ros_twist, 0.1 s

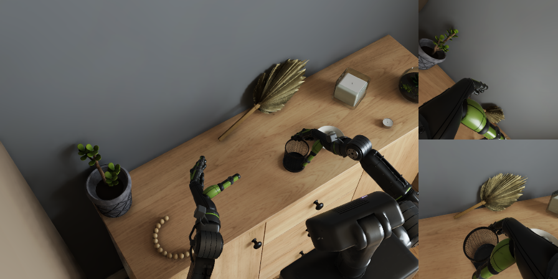R 501 -283 875, 27 65 -71, 92 -39 0, 96, tips 15 -10 124, 21 103 125, 4 104 125, -12 105 122, -28 103 103. L 440 82 1163, 37 -93 3, -91 -36 18, 96, tips 15 12 123, 21 -106 124, 4 -106 125, -13 -107 122, -28 -104 102. Camera -197 469 2373, 50 -28 -82, -53 -85 -3

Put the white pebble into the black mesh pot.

right_twist: {linear: {x: -0.027, y: -0.077, z: 0.094}, angular: {x: 0.00, y: 0.00, z: 0.00}}
right_gripper: {position: 0.096}
right_thumb: {thumb_x: 0.000, thumb_y: 0.000, thumb_z: 0.000}
right_index: {index_x: 0.000, index_y: 0.000, index_z: 0.000}
right_middle: {middle_x: 0.000, middle_y: 0.000, middle_z: 0.000}
right_ring: {ring_x: 0.000, ring_y: 0.000, ring_z: 0.000}
right_little: {little_x: 0.000, little_y: 0.000, little_z: 0.000}
left_twist: {linear: {x: 0.000, y: 0.000, z: 0.000}, angular: {x: 0.00, y: 0.00, z: 0.00}}
left_gripper: {position: 0.096}
left_thumb: {thumb_x: 0.000, thumb_y: 0.000, thumb_z: 0.000}
left_index: {index_x: 0.000, index_y: 0.000, index_z: 0.000}
left_middle: {middle_x: 0.000, middle_y: 0.000, middle_z: 0.000}
left_ring: {ring_x: 0.000, ring_y: 0.000, ring_z: 0.000}
left_little: {little_x: 0.000, little_y: 0.000, little_z: 0.000}
